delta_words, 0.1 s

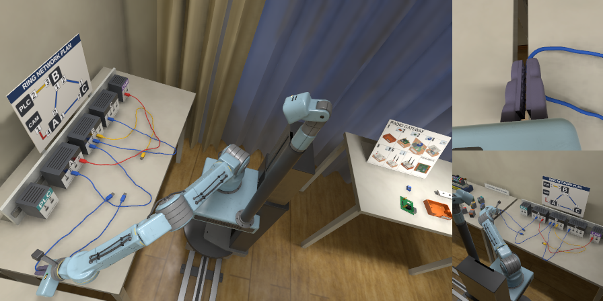R -407 1036 197, -83 55 4, 5 1 100, 3. Base. Camera 1105, 18 77 61, 97 -22 0

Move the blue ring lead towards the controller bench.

R left 27 down 27 away 6 cw 2 close 3 B500500500
